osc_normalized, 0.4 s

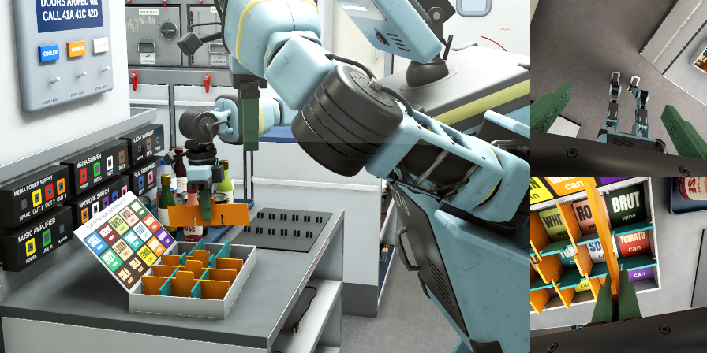R 457 -417 137, -7 2 -100, -27 -96 0, 3. L 401 163 435, 0 0 -100, 0 -100 0, 110. Base. Camera 471 1219 639, -9 -97 -25, -100 9 0

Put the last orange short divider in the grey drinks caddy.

[0.002, -0.007, -0.091, 0.001, 0.001, -0.016, 0.99, 0.000, 0.000, 0.000, 0.000, 0.000, 0.000, -1.00, 0.000, 0.000, 0.000]
